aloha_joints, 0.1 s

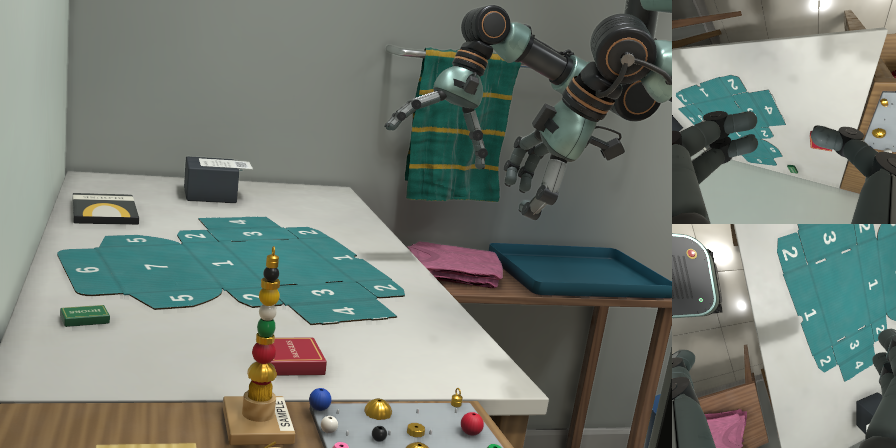R joints -14 6 126 15 -93 4, 398 -214 1020, 30 17 -94, 95 0 31, 126, tips 0 -91 135, 12 90 136, -12 90 136. L joints -17 14 128 29 -90 -81, 383 201 1030, 30 -31 -90, 10 95 -30, 46, tips 0 32 130, 12 -30 130, -12 -30 130. Torso joints 915. Base. Camera 776 1250 1270, -14 -95 -27, -99 11 11
[-0.290, 0.243, 2.240, 0.512, -1.568, -1.412, 0.36, 0.000, 0.032, 0.130, 0.012, -0.030, 0.130, -0.012, -0.030, 0.130, -0.241, 0.110, 2.201, 0.269, -1.629, 0.078, 1.00, 0.000, -0.091, 0.135, 0.012, 0.090, 0.136, -0.012, 0.090, 0.136, 0.915, 0.000, 0.000, 0.000]

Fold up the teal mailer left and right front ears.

[-0.287, 0.239, 2.238, 0.508, -1.571, -1.414, 0.37, 0.000, 0.032, 0.130, 0.012, -0.031, 0.130, -0.012, -0.031, 0.130, -0.238, 0.113, 2.198, 0.272, -1.629, 0.080, 1.00, 0.000, -0.091, 0.135, 0.012, 0.090, 0.136, -0.012, 0.090, 0.136, 0.915, 0.036, -0.045, 0.025]
